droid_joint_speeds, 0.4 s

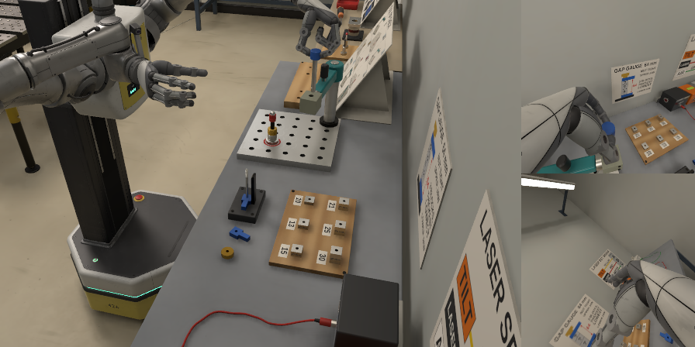R joints -31 107 65 144 -144 90 -9, 493 -406 1187, 99 13 -3, 13 -99 8, 104, tips 9 -10 133, 25 112 135, 7 113 135, -11 113 131. L joints 124 29 -91 73 102 -49 82, 722 -186 1174, -5 -51 -86, -100 7 1, 11, tips 16 -30 122, 18 -65 123, 7 -48 68, -11 -46 60. Torso joints 571. Base. Camera 844 -1266 1621, -19 78 -60, 97 24 0

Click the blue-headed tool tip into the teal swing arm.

[0.00, 0.00, 0.00, 0.00, 0.00, 0.00, 0.00, 0.00, 0.000, 0.000, 0.000, 0.000, 0.000, 0.000, 0.000, 0.000, 0.000, 0.000, 0.000, 0.000, -0.02, 0.04, -0.05, 0.13, -0.11, 0.11, 0.15, 1.00, 0.000, 0.000, 0.000, 0.000, 0.000, 0.000, 0.000, 0.000, 0.000, 0.000, 0.000, 0.000, 0.000, 0.000, 0.000, 0.000]
